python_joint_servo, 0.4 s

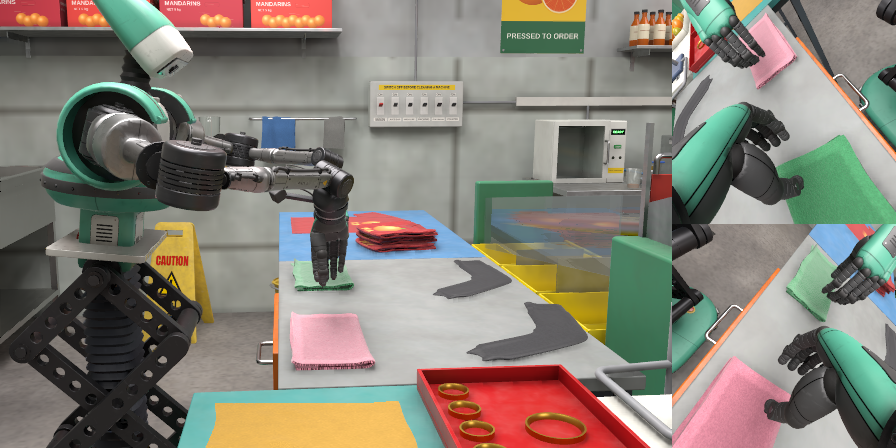R joints 80 59 -84 111 101 -63 -46, 419 -140 895, 0 -12 -99, -2 99 -12, 47, tips 15 16 124, 21 78 125, 4 78 125, -12 79 122, -27 80 109. L joints 72 53 -74 106 96 -66 -42, 438 117 897, -1 10 -99, -2 99 10, 47, tips 15 -15 124, 21 -78 125, 4 -78 125, -12 -79 122, -27 -80 109. Torso joints 261. Base. Camera 349 -1511 1240, 7 98 -17, 100 -7 0
right.servo_j([1.394, 1.032, -1.474, 1.929, 1.754, -1.096, -0.801])
right.gripper.move(0.047)
right.move_thumb(0.015, 0.016, 0.124)
right.move_index(0.021, 0.078, 0.125)
right.move_middle(0.004, 0.078, 0.125)
right.move_ring(-0.012, 0.079, 0.122)
right.move_little(-0.027, 0.080, 0.109)
left.servo_j([1.259, 0.930, -1.298, 1.858, 1.671, -1.158, -0.731])
left.gripper.move(0.047)
left.move_thumb(0.015, -0.015, 0.124)
left.move_index(0.021, -0.078, 0.125)
left.move_middle(0.004, -0.078, 0.125)
left.move_ring(-0.012, -0.079, 0.122)
left.move_little(-0.027, -0.080, 0.109)
torso.move(0.261)
base.move(0.000, 0.000, 0.000)

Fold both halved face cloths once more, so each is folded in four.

right.servo_j([1.344, 1.015, -1.493, 1.899, 1.719, -1.050, -0.826])
right.move_little(-0.027, 0.080, 0.110)
left.servo_j([1.210, 0.920, -1.316, 1.833, 1.637, -1.112, -0.757])
left.gripper.move(0.048)
left.move_little(-0.027, -0.080, 0.110)
